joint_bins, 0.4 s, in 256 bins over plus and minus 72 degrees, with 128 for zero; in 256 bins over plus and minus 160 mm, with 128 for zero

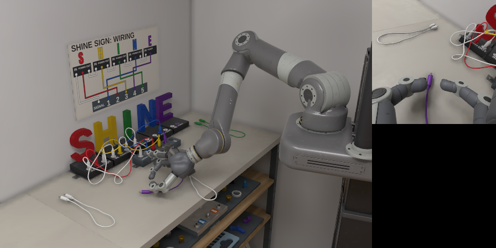R joints 45 76 48 133 15 -64 33, 603 122 47, 77 28 -57, 45 -88 18, 23, tips 0 -24 157, 30 124 157, 0 22 160, -30 125 157. Torso joints 875. Base. Camera 57 1248 804, 31 -86 -40, -94 -34 -1

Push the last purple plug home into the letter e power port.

121 140 128 120 137 112 133 37 128 128 128 128 128 128 128 128 128 128 128 128 128 128 128 128
